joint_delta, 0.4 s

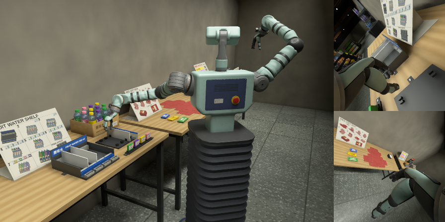R joints 7 130 23 86 152 -94 42, 382 -410 612, 0 0 -100, 100 0 0, 81, tips 13 -10 103, 18 89 104, 3 90 105. L joints 68 13 112 83 -80 -71 83, 281 636 114, 1 2 -100, 77 -64 0, 25, tips 13 -20 105, 18 -58 105, 3 -58 105. Torso joints 375. Base. Camera -1418 581 759, 94 -18 -30, -19 -98 0

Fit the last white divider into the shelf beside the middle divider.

R501500500501500499501500t500500500 L528466487386442424684501t500500500i500500500 B500500500
